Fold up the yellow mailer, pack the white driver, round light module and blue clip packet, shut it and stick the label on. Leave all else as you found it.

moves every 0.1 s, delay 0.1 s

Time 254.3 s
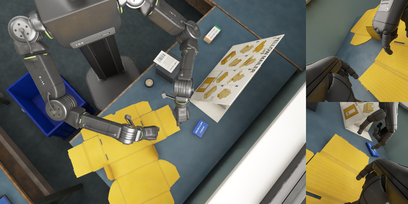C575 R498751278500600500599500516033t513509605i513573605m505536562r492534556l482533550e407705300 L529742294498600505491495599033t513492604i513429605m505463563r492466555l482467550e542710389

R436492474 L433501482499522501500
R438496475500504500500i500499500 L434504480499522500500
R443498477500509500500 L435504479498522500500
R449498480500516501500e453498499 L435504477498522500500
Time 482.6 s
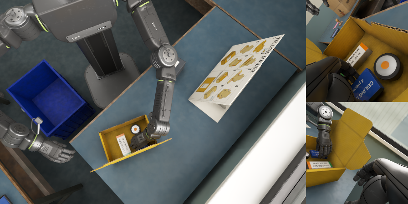C575 R413721257533594498580471447040t512513605i518566605m503566606r490566602l477567592e326666317 L487756268504599488594500535045t513490605i517433606m503433605r490437602l477437592e513697351

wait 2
Lt500490499i500506499m500503499r500501500
Lt501500500i500501500m500501500r500501500
Lt500501500i500499500m500499500r500499500l500499500
Lt500501500i500498500m500498500r500498500l500498500
Lt500501500i500498500m500497500r500496500l500497500
Lt500502500i500497500m500497500r500496500l500496500
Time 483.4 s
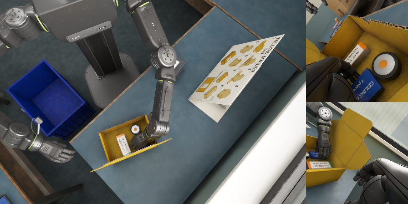C575 R413721257533594498580471447040t512513605i518566605m503566606r490566602l477567592e326666317 L487757268504599488594500535049t514492605i517431606m503431605r490437602l477436592e513697351

Lt499506500i500494500m500494500r500489500l500491500
Lt499505500l500489499
Lt499503500l500491499
hold
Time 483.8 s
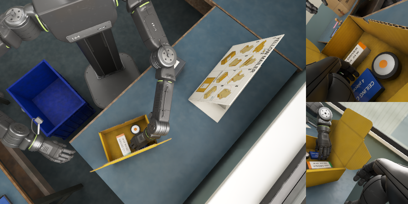C575 R413721257533594498580471447040t512513605i518566605m503566606r490566602l477567592e326666317 L487757268504599488594500535058t513497605i517426606m503426605r490427602l477427592e513697351

hold
hold
L500487504
L498465509
L497450512500498501500
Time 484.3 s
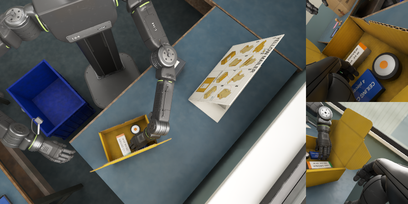C575 R413721257533594498580471447040t512513605i518566605m503566606r490566602l477567592e326666317 L487755269505599488594500535060t513498605i517425606m503425605r490425602l477423591e513697352

L497448513501494503500e528484511
R506492503501502499500 L499458511503489505500e522486509
R517481505502505496500 L500471508504484508500e518491510
R527470507504508494500 L501480506504481509500
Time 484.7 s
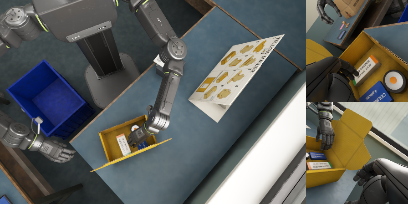C575 R414720258533594498579471446040t512513605i518566605m503566606r490566602l477567592e326666317 L486739272503599490590502543060t513498605i517425606m503425605r490425602l477423591e523692356

R533464508505509493500 L502485506504479510500
R534462509505510493500 L504487507504478510500
R534462509505510493500 L505488508505478510500
R534462509505510492500 L505489509505478510500
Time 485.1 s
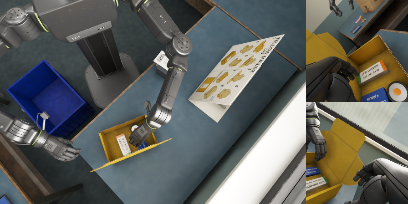C575 R425709260540592499570469436040t512513605i518566605m503566606r490566602l477567592e328663314 L486734274494600494577509564060t513498605i517425606m503425605r490425602l477423591e529691360

R533462509505510492500 L506489509504478510500
R534462507505510492500 L507490510504478510500
R534462504505510492500 L508492510504478510500
R535464497505510492500 L509493511504478510500
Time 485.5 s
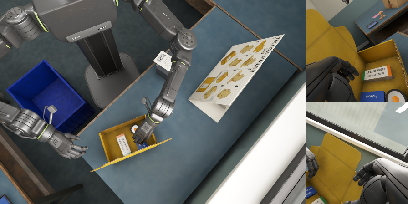C575 R436696262548588499560467427040t512513605i518566605m503566606r490566602l477567592e332660311 L488730277483599497556512582060t513498605i517425606m503425605r490425602l477423591e534692366

R534467488505510493500 L509495511504478510500
R532471479505510493500 L510496512504478509500
R530475472504510493500e532490482 L510497512505478509500e511499517
R529477468504510492500 L510497512505478510500e510499516
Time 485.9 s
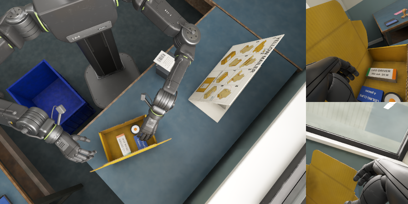C575 R448685257555584499548467419040t512513605i518566605m503566606r490566602l477567592e340657305 L491729280473596496532513594060t513498605i517425606m503425605r490425602l477423591e538692372

R529479466504510492500 L510498512505479510500
R532485471504508493500 L510499512504479510500
R537493480503506496500 L510499512504478509500
R534499490 L509500512504478509500
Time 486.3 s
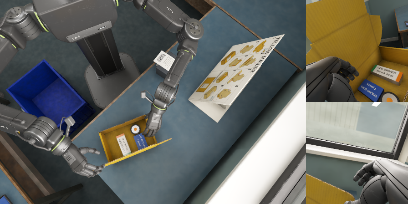C575 R458679246561579497537468413040t512513605i518566605m503566606r490566602l477567592e352654299 L494728284464593493506510599060t513498605i517425606m503425605r490425602l477423591e542692378

R522501497500502499500 L510501512504478509500
R509501500 L509503511504478510500
L509505510504478510500
L506510508504479509500
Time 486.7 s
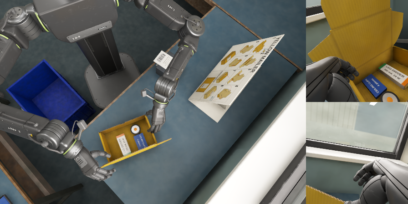C575 R466679244562578496534469412040t512513605i518566605m503566606r490566602l477567592e360655296 L497729287456589487479504598060t513498605i517425606m503425605r490425602l477423591e543694384

L505516505504480508500
L502517502503485507500
L500512501502491504500
hold
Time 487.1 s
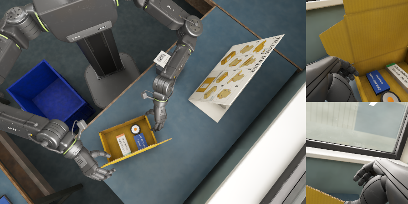C575 R465679244562578496534468412040t512513605i518566605m503566606r490566602l477567592e360655296 L499734288451585481459497591060t513498605i517425606m503425605r490425602l477423591e543698387

hold
hold
L500499501
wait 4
R503510504499500500500t500506500i500495500m500494500r500495500l500494500 L499506501
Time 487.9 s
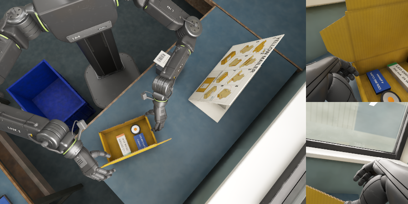C575 R465679244562578496534468412040t512513605i518566605m503566606r490566602l477567592e360655296 L499734288451585481457496590060t513498605i517425606m503425605r490425602l477423591e542699387

R508521507498499500500 L499513501
R512531509498499499500t500506500r500495500 L499517501
R512532509498499499500t500505500i500496500m500494500r500494500l500495500 L499515501
R509523507t500505500i500496500m500494500r500494500l500495500e508514497 L499509501
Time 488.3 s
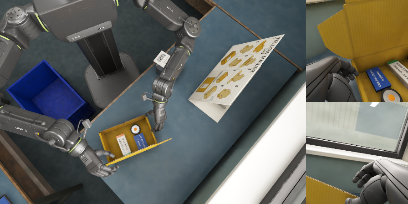C575 R468686246563578495535467412029t512518605i518561605m503560606r490561602l477562592e361658295 L499738288451585481457496590060t513498605i517425606m503425605r490425602l477423591e542701387

R504511505t500505500i500496500m500494500r500494500l500495500e504504499
Rt500505500i500496500m500494500r500494500l500495500e503500499 Lt500499500i500499500e501498498
Rt500505500i500496500m500494500r500494500l500495500
Rt500505500i500496500m500494500r500494500l500495500
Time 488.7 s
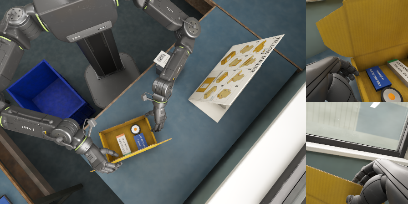C575 R470690247563578495535466413018t512524605i518556605m503552606r490553603l477555592e363662295 L499739288451585481457496590060t513497605i518424606m503425605r490425602l477423591e541702387

Rt500506499i500495500m500494499r500494500l500496500 Lt499500500
Rt500506499i500495500m500494499r500494500l500496500
Rt500505500i500495500m500494500r500494499l500495500 Lt498500500
Ri500495500
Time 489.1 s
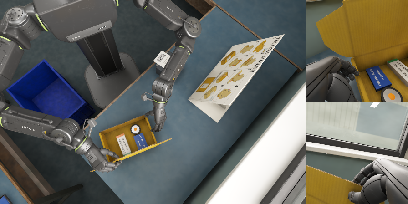C575 R470690247563578495535466413005t513531604i518550605m503545605r490546603l477550592e363662295 L499739288451585481457496590060t514497605i518424606m503425605r490425602l477423591e542701387

Ri500495500l500495500
Rt500499500i500495500m501500499 Li499500499
R499501502499500500500t500501499m501498499r500499500l500497500
R498502507493500497500t501513496i499495498m501495498r500496500l500495500
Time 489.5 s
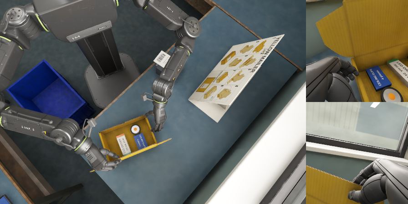C575 R470690247563578495535466413002t513531605i518546606m503543606r490543602l477545592e363662295 L499739288451585481457496590060t513497605i518424605m503425605r490425602l477423591e542701387

R495504513486500494500t503524490i499490495m500493497 Lt497499499
R493506518480500492500t504530484i499486492m500491495 Li500500501
R492507520478500491500t503528485i499485492r501496498
R492509521477500490500t502526486i496484492m502490495r501495497l501498499 L499502501500500500500i501500501
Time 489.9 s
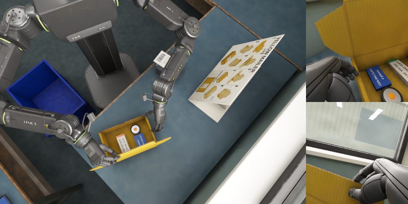C575 R468691251567572483533451419000t515535604i523546605m501542605r489541603l477541592e359668296 L499739288451585481457496590060t513497604i517424605m503425605r490425602l477423591e542701387

R493511521477500490500t499526487i493483492
R493514521478500490500e489547516 Lt501500501
R494517520478500490500e492547518
R494521517478500490500t501525486i498483493m503491495r501496498
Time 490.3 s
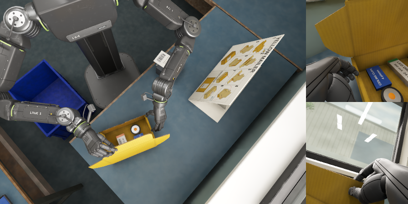C575 R466693257574558466526428436000t516537603i517548605m501542606r489541602l477541592e353684300 L499739288451585480457496590059t511496604i518424606m503425605r490425602l477423591e542701387

R495523514479500491500 Lt502501500i500501500
R497525510483501492500 Lt502502500
R499525507488501494500
R501521503 Lt502503500i500502500
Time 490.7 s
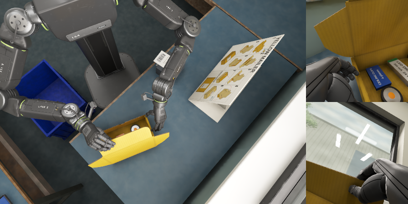C575 R463696262579540454519412456000t518540602i518549606m506545607r489543603l477543592e351697307 L499739289451585481457496590059t511496604i518424606m503425605r490425602l477423591e542701387

Lt502503500
hold
hold
R502507499 Lt503501500
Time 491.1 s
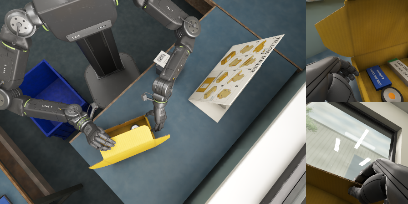C575 R463699263580537452517410460000t516536603i518546605m506546607r489545604l476545593e351702309 L499739288452585481457496590060t512498604i518425605m503425605r490425602l477423591e542701387

Ri499486494r502492496l501495498
hold
hold
Rt501526486r501493497
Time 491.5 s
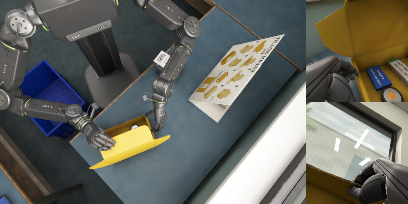C575 R463700263580537452517410460000t516536604i520545605m506546607r489546604l477545593e351703310 L499739288452585480457496590061t513498604i518425605m503425605r490425602l477423591e542701387

hold
Rt501525486i497487494m498488494l500496499 Lt502499500m501501500r500501500
R502507502501500499500t500513495i498494498m499494498r500497499l500498499 Lt500493501i500503500m501502500l500502501
R501512505499500499500t500500499i500501500m501500500r501500500l501500500 Lt501481500i500509500m500505500
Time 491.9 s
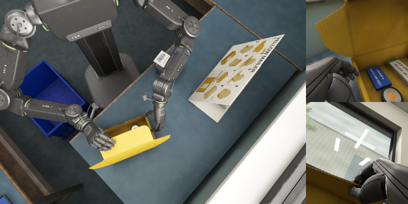C575 R463700263580537452517410459000t516535604i520545605m505546607r489546604l476545593e351703310 L499739288452585480457496590060t513498604i518425605m503425605r490425602l477423591e542701387

R500517507498500498500t500499500m502501500r501501500l500501500 Lt502469496i499516499m500508499
R500520507t500499500i501502500m501501500r501501499l500502500 Lt502469495i499515499m500507499
R501520505501500499500t500499500i501502500m500501499r500501499l500500499 L499500499t502480496i500507499m500504499
R501519503503499500500t501498500i500504500m501502499r500501499l499503500 L499496500t500502500i500499500m500499500
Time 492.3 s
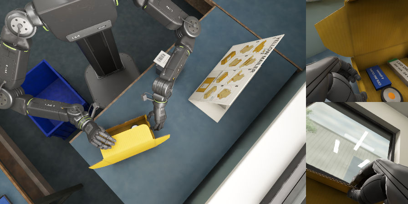C575 R462704264580534450516409462004t516532604i520547606m507549608r489551604l477549593e351706312 L499739288451585481457496590023t514471602i517438605m503433604r490425602l477425592e542701387

R501517502503499501500t499492500i499508500m500509498r501504498l499510499 L506485505t498522504i501492501m500497501r500505500l499501500
R501514502504499501500t498485499i499513500m500514497r501509498l500514498 L519475511t498525503i501486501m500493501r500501500l499500500
R502510501t497478499i499516500m497519497r501512497l500515497 L520477511i500490500
Rt498484500i498514500m497513499r500513496l501516497e502498498 Lt500509500l500499500
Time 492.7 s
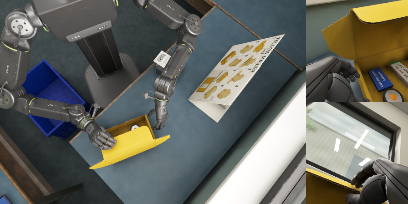C575 R462709265580536452516410460025t514521604i520557606m507560605r490564603l477562592e351708313 L502734290451585481457496590048t512489605i518428606m503429605r490428602l477425592e543699388

Rt499492500m497506500l501512497
Rt500499501r500504498l501508498
Rt500501500r500500499l499501501
R499499501500500500500m499496501r500497501l498497502
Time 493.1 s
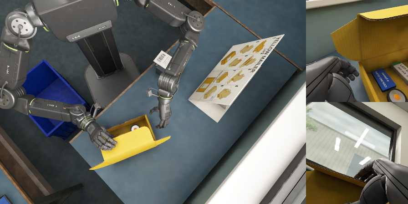C575 R463710265580537452516410459049t513509605i518569606m504572605r490575600l478577589e352707313 L504732291451585481457496590056t512495605i517426605m503426605r490427602l477424592e545696390

Rr500495502l499494502
Rm499495500r500496502
Rr500495502l500497501
R500501500m500495499r500495501
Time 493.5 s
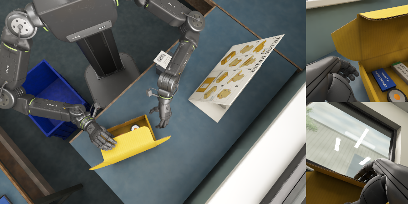C575 R463709265580536452516410459047t513510604i518569606m503570606r490573602l477572591e351707313 L504732291451585481457496590056t512495605i517426605m503426605r490427602l477424592e545696390

Rr500494501
R501503500501500500500 L502497502
R501505499 L505493503
R501506500502500501500r499495500 L510479504499500499500
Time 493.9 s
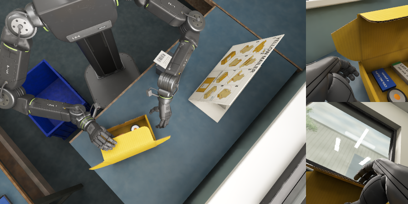C575 R463710265580536452516410459046t513510604i518569606m503568605r490570603l477571592e351707313 L504732291451585481457496590056t512495605i517426605m503426605r490427602l477424592e545696391

R501506500 L515462503497501499500
R500506501r499494500 L514447500495502498500
R500506502 L510440496494502498500
R499506502r500493499 L505438492494502497500
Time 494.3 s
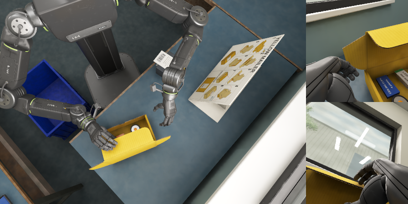C575 R463711265580537452517411458046t513510604i518569606m503568605r489571603l477571592e352707313 L509719291452585478458500591056t512495605i517426605m503426605r490426602l477424592e548692393

R499506502 L502438489494502497500
R499506501 L496445480493502497500e498481476
R500506501m500499500r500492499 L488454469493502497500
R500505501r500491499 L479470458493503497500
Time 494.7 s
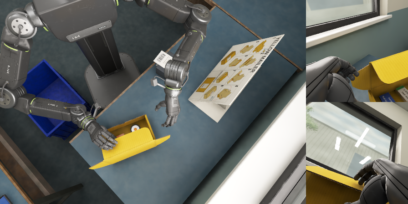C575 R463712266580537452517411458045t513510604i518569606m503567605r489572602l477571592e352708313 L509700287455585473460508591056t512495605i517426605m503426605r490426602l477424592e549685389

Rm500500499 L473484451493503497500
R500503500501500500500m500501500r500490499 L467501452494502498500
L464513457495501498500
Rm500502501r500489499 L470515471
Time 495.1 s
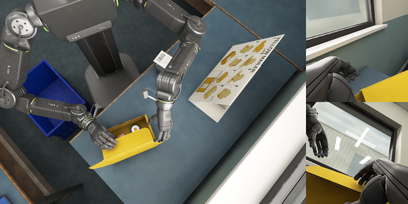C575 R463713266580537452517411458046t513510604i518569606m503567605r489572602l477571592e352708314 L500695271456584469464515592056t512495605i517426605m503426605r490426602l477425592e542684374

L482511485
Rr500488499
hold
Rr500488499
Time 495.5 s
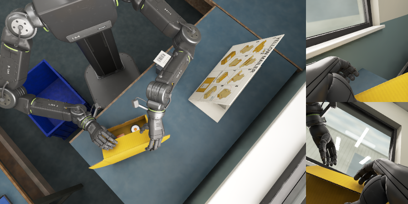C575 R463713266580537452517411458046t513510604i518569606m503569606r490571602l477571592e352708314 L494698265457584467464517592056t512495605i517426605m503426605r490426602l477425592e537686367

hold
Rr500488498
hold
L500500500
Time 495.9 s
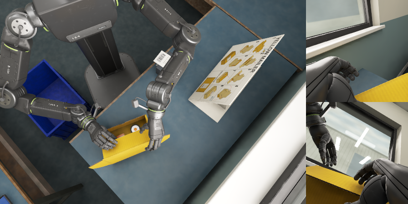C575 R463713266580537452517411458046t513510604i518569606m503569606r490569602l477571592e352708314 L494698265457584467464518592056t512495605i517426605m503426605r490426602l477425592e537686367

hold
L500500500
Rr500491499
hold
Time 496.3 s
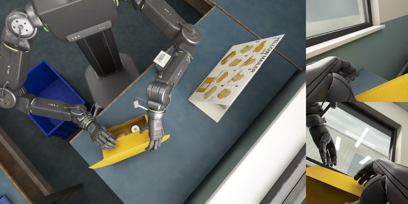C575 R463713266580537452517411458046t513510604i518569606m503569606r490567602l477571592e352708314 L494698265457584467464518592056t512495605i517426605m503426605r490426602l477425592e537686367

Rr500492500
hold
Rr500493500 L500504502t500495500i500506500m500504500r500505500l500504500
L499513507t500490500i500511500m500510500r500510500l500510500
L498522509500499500500t500488500i500513500m500512500r500512500l500511500
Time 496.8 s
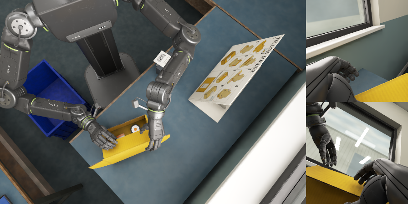C575 R463713266580537452517411458046t513510604i518569606m503569606r490568602l477571592e352708314 L494699265457584467464518592055t513494605i517427605m503427605r490427602l477426592e537687367

Rr499493499 L499524507t500489500i500512500m500512500r500512500l500511500
L500521502t500490500i500511500m500512500r500511500l500511500e499507503
Rr499496499 L501516499t500491500i500504500m500499500r500499500l500504500
Rr499499500 L501514498t500496500i500499500m500497500l500504500
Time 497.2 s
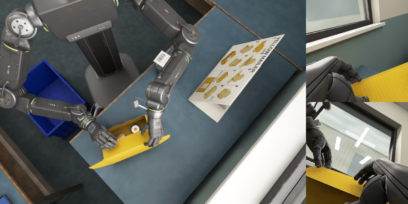C575 R463713266580537452517411458046t513510604i518569606m503569606r490563602l477571592e352708314 L494705267457584466463518591028t513481605i518441605m503440606r490441602l477440592e537690369

Rr500501500 L501512497t500497499i500502499m500501499r499500500l500503500
Rr500505501 L501511496t500494498i500506499m500507499r500501500l500505500
Rr500506501 L501509496l500501500
L501508496r500501500l500501500
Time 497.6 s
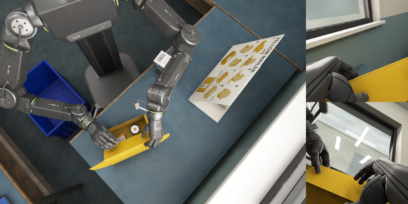C575 R463714266580538453517411458046t513510604i518569606m503569606r489564602l477571592e352708314 L494709266457584467463517591022t515477604i518443605m503442605r489440602l477444592e537691369

L501508496t499495499l500501500
L502508496t499495499i500504499
L501507496t498495499i500504499r500502500
L501506497t498494498i500506498m500503499l500501500
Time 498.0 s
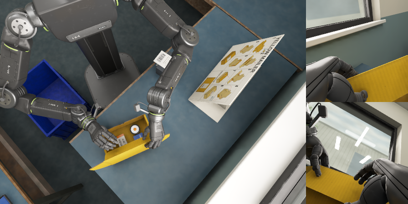C575 R463714266580538453517411458046t513510604i518569606m503569606r489568602l477571592e352708314 L495711264457584467463518591016t515473603i518445605m503445605r489441602l477446592e536692369

Li499507499m500504499
Lt498494499i499508498m500504499r500502499l500501500
Lt498494499l500501500
Lt498493498i500508497m500504499l500501500
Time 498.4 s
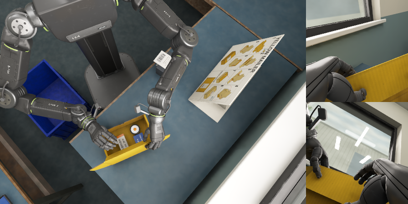C575 R463714266580538453517411458046t513510604i518569606m503569606r489568602l477571592e352708314 L495712263457584467463518591011t515470602i517447605m503447604r489443602l477447592e535692368

Lt499492497i500509497m500504499l500501500
Lt499491497m500504499l500501500
Lt499490497i500509498m500504499r500501500l500502500
Lt499489496
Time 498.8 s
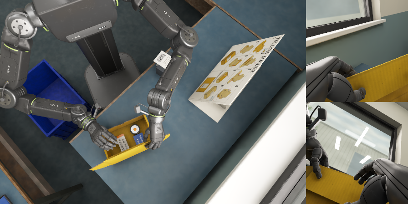C575 R463714266580538453517411458046t513510604i518569606m503569606r489568602l477571592e352708314 L495712263457584466463518591006t515468602i518449604m503449604r489444601l477448592e535692368

Lt499492497
Lt499495499i499506499m500502500l500501500
Lt499500500i499503499m500501500
R495499501 L500500502t499500500i500502499
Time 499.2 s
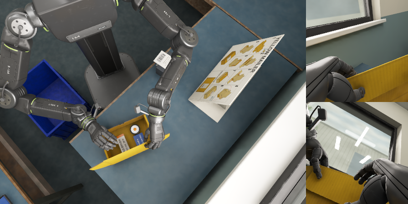C575 R463714266580538453517411458046t513510604i518569606m503569606r489568602l477571592e352708314 L495712263457584466463518591003t514467602i518451604m503451604r489445601l477450592e535692368

R478497498 L500498503500498500500t500499500i500501500m500500499
R460495494501500500500 L499496505500497500500t500499500i501500500r500499500l500499500
R451493488504500501500 L498494506500497500500t500499499i500499499m500499499r500498500l500498500
R452493483509500501500 L498493506t499500499i500499499m500499500r500497500l500497500
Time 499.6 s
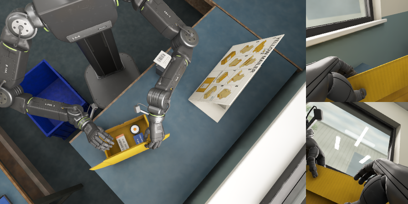C575 R457713265579538453517411457046t513510604i518569606m503569606r489568602l477571592e347706315 L495712264458584466462518591008t515470603i518449605m503449604r489445601l477450592e535692369

R459493482515499503500 L498492506t500500499i500499500m500499500r500497500l500497500
R466493482520499503500 L498491505t499504500i500495500m500494500r500494500l500492500
R470493483522499504500 L498490505t499513501i500488500m500487500r500488501l500486500
R471494483523499505500 L498489505t498522500i500481499m501483499r500485501l500482500
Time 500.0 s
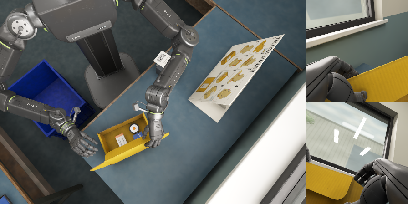C575 R442711259579546460520419445046t513510604i518569606m503569606r489568602l477571592e335697317 L495710265458584465460518590018t514474603i518444605m503445605r489441601l477445592e536692369

R471494484523499505500 L499487505t498526499i499479499m501481500r500485500l500483499
R472494484524499505500 L498484505t498523498i500490500m500490500r500492500
R472494484524499505500 L498481505t499515498i500498501m500496501r500498500
R473495483524499505500 L498481505t499505500i500503501
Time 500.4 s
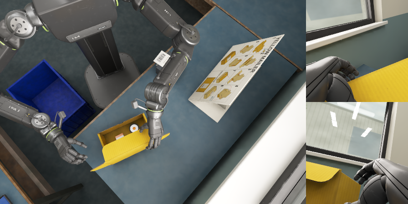C575 R432710254577559475524438425046t513510604i518569606m503569606r489568602l477571592e329685317 L494706267458584465460517590064t513500603i518422605m504425605r489424602l477424591e537690369

R477496481523499504500 L499483505t500494501r500501500
R482498478521500504500 L499485505t501490502
R490501474521500504500 L511484509500500502500
R497503471522500505500 L529481515501499504500
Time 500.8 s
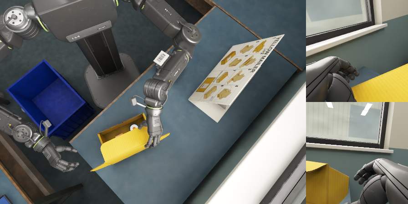C575 R425710248574567494528461412046t513510604i518569606m503569606r489568602l477571592e328670314 L493700268458584465460518590063t512501604i518425606m504425605r489425602l477423591e538688369

R502504468523500506500 L546485520501498507500t500498500
R507504467522500506500e558455471 L555493524502497510500
R519507475519500506500e556476474 L557507521502497513500e519502535
R533511485514500505500e552493478 L556519517502496514500
